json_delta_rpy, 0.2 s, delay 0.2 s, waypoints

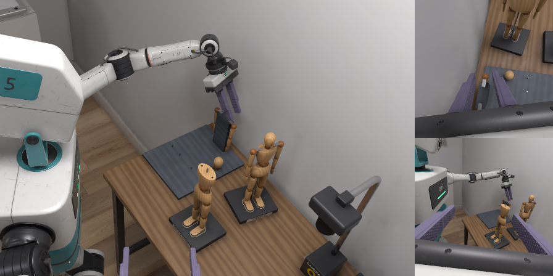R 335 -264 444, 6 98 -21, 100 -6 -3, 128. L 640 387 220, 38 -34 -86, -69 -72 -2, 37. Base. Camera 270 -758 1346, 17 67 -73, 99 -13 11

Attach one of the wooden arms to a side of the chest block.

{"right": {"position": {"x": 0.2, "y": 0.4, "z": -0.4}}, "left": {"position": {"x": 10.8, "y": -9.5, "z": -46.0}, "rotation": {"roll": 0.0, "pitch": 0.1, "yaw": -0.5}, "grip": 0.26}, "base": {"forward": -0.6, "left": -0.6, "turn_left": 0.0}}
